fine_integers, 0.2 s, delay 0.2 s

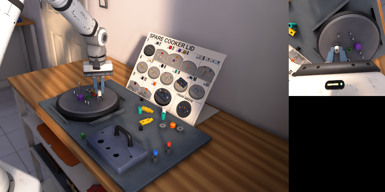R 598 33 91, 0 0 -100, -64 77 0, 14. Base. Camera -113 -517 557, 79 38 -48, 45 -89 3
59838,3272,9087,-10695,29514,55,1435,0,0,0

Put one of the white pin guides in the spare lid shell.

59834,3174,8228,-10695,29514,55,41,11,0,-3
